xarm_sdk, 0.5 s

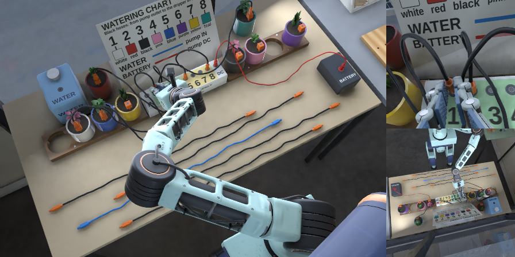R 672 102 104, 71 15 -69, 21 -98 0, 12. Base. Camera 47 268 1200, 36 -18 -92, -45 -89 -1
arm.set_servo_cartesian([672.3, 102.3, 104.2, 179.8, -46.6, 12.5])
arm.set_gripper_position(73)
base.move(0.0, 0.0, 0.0)

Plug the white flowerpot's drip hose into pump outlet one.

arm.set_servo_cartesian([672.7, 102.2, 88.1, 179.7, -46.6, 12.6])
arm.set_gripper_position(0)
base.move(-0.1, 0.1, 0.0)
